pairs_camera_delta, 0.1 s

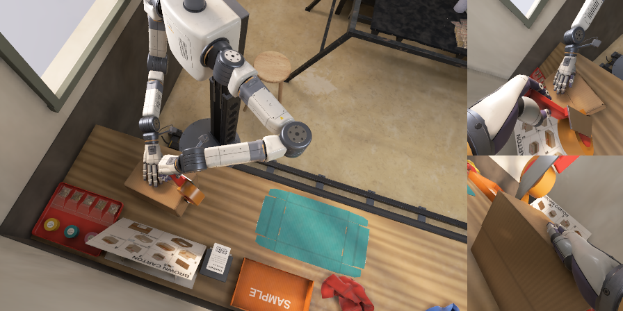R -339 76 1360, 2 76 65, 15 64 -76, 28, tips 50 105 74, 27 143 97, 4 153 102, -18 147 95, -40 123 85. L -220 66 1097, -5 52 85, 91 37 -17, 16, tips 10 -31 123, 23 -60 126, 5 -64 127, -12 -51 120, -27 -56 109. Base. Camera 2241, 6 -38 -92

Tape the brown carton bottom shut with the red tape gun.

R: position x=-1 y=+1 z=+10 rotation rx=+1.0 ry=-0.6 rz=+0.2 grip=-2 thumb thumb_x=+2 thumb_y=-1 thumb_z=+0 index index_x=-1 index_y=-2 index_z=+3 middle middle_x=-1 middle_y=-3 middle_z=+2 ring ring_x=+0 ring_y=+0 ring_z=+0 little little_x=+0 little_y=+0 little_z=+0 | L: position x=-3 y=-2 z=-1 rotation rx=+0.6 ry=-0.8 rz=+0.5 grip=-15 thumb thumb_x=+12 thumb_y=-37 thumb_z=-17 index index_x=-3 index_y=+20 index_z=-9 middle middle_x=+0 middle_y=+20 middle_z=-10 ring ring_x=+0 ring_y=+3 ring_z=-2 little little_x=+0 little_y=+0 little_z=+0 | base forward=+0 left=+0 turn_left=+0.0
